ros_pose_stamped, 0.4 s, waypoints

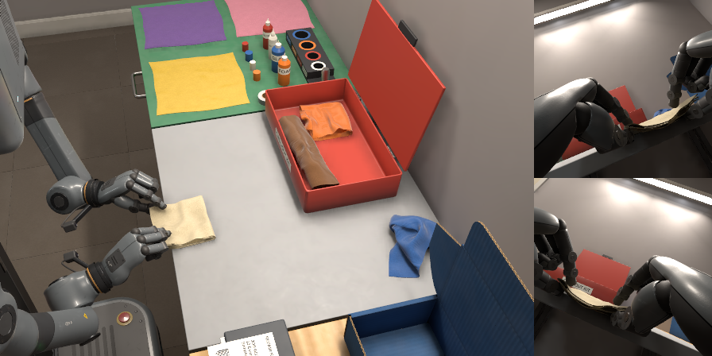R 305 -74 16, 84 33 -43, 46 -2 89, 3, tips 17 30 124, 24 55 125, 6 44 75, -13 40 67. L 308 27 15, 80 -41 -44, -47 2 -88, 0, tips 17 -36 124, 24 -55 126, 6 -44 75, -13 -40 66. Base. Camera 300 -844 971, 20 67 -72, 96 -28 1
right_pose: {position: {x: 0.3049, y: -0.0742, z: 0.0158}, orientation: {x: 0.540, y: 0.651, z: 0.468, w: 0.255}}
right_gripper: {position: 0.0026}
right_thumb: {thumb_x: 0.0167, thumb_y: 0.0303, thumb_z: 0.1236}
right_index: {index_x: 0.0242, index_y: 0.0551, index_z: 0.1254}
right_middle: {middle_x: 0.0056, middle_y: 0.0438, middle_z: 0.0747}
right_ring: {ring_x: -0.0131, ring_y: 0.0402, ring_z: 0.0667}
left_pose: {position: {x: 0.3081, y: 0.0266, z: 0.0153}, orientation: {x: -0.512, y: 0.675, z: -0.479, w: 0.230}}
left_gripper: {position: 0.0000}
left_thumb: {thumb_x: 0.0168, thumb_y: -0.0355, thumb_z: 0.1240}
left_index: {index_x: 0.0242, index_y: -0.0550, index_z: 0.1255}
left_middle: {middle_x: 0.0056, middle_y: -0.0439, middle_z: 0.0746}
left_ring: {ring_x: -0.0131, ring_y: -0.0403, ring_z: 0.0663}
base: {forward: 0.0000, left: 0.0000, turn_left: 0.000}

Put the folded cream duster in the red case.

right_pose: {position: {x: 0.3022, y: -0.0742, z: 0.0111}, orientation: {x: 0.540, y: 0.652, z: 0.468, w: 0.255}}
right_gripper: {position: 0.0000}
right_thumb: {thumb_x: 0.0167, thumb_y: 0.0386, thumb_z: 0.1237}
right_index: {index_x: 0.0231, index_y: 0.0473, index_z: 0.1235}
right_ring: {ring_x: -0.0131, ring_y: 0.0403, ring_z: 0.0661}
left_pose: {position: {x: 0.3059, y: 0.0273, z: 0.0102}, orientation: {x: -0.512, y: 0.675, z: -0.478, w: 0.230}}
left_gripper: {position: 0.0002}
left_thumb: {thumb_x: 0.0167, thumb_y: -0.0426, thumb_z: 0.1236}
left_index: {index_x: 0.0232, index_y: -0.0480, index_z: 0.1241}
left_middle: {middle_x: 0.0056, middle_y: -0.0433, middle_z: 0.0742}
left_ring: {ring_x: -0.0134, ring_y: -0.0397, ring_z: 0.0657}
